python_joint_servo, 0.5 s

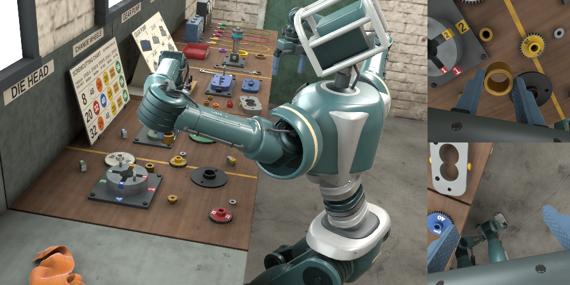R joints 139 67 -127 93 -72 98 -137, 430 -417 180, 0 0 -100, -36 -93 0, 110. L joints 127 56 -115 114 -70 89 -139, 402 250 141, 1 1 -100, -20 -98 -1, 37. Torso joints 327. Base. Camera -447 1123 760, 54 -70 -47, -75 -65 9
right.servo_j([2.433, 1.166, -2.221, 1.621, -1.251, 1.717, -2.396])
right.gripper.move(0.110)
left.servo_j([2.223, 0.979, -2.005, 1.985, -1.214, 1.549, -2.418])
left.gripper.move(0.037)
torso.move(0.327)
base.move(0.000, 0.000, 0.000)

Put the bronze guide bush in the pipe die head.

left.servo_j([2.221, 1.205, -2.048, 1.827, -1.340, 1.649, -2.765])
left.gripper.move(0.000)
